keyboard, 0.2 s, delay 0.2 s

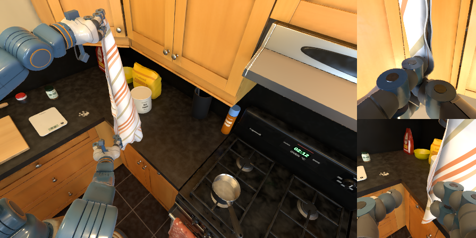R -274 691 461, -22 20 95, 98 0 22, 37, tips 0 -30 114, 15 30 116, -15 30 116. L -219 205 563, 46 0 89, -89 0 46, 0, tips 0 -1 112, 23 4 113, -22 -1 116. Camera 1870, 6 74 67, 100 -8 0

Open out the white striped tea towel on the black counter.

R> a1 w17 z8
